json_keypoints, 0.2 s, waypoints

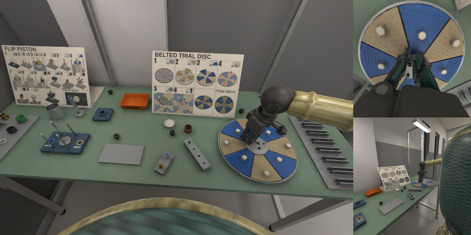R 599 -150 55, 12 4 -99, 76 -64 7, 17. Base. Head 17 47. Camera 127 23 602, 66 20 -73, 29 -96 0
{"arm": {"points": [584.5, -154.5, 174.0, 584.7, -138.5, 53.7, 612.8, -162.1, 56.2]}, "base": [0.0, 0.0, 0.000], "head": [0.291, 0.815]}

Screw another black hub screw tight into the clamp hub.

{"arm": {"points": [584.5, -154.5, 172.8, 591.1, -143.8, 53.1, 606.4, -156.6, 54.4]}, "head": [0.289, 0.815]}
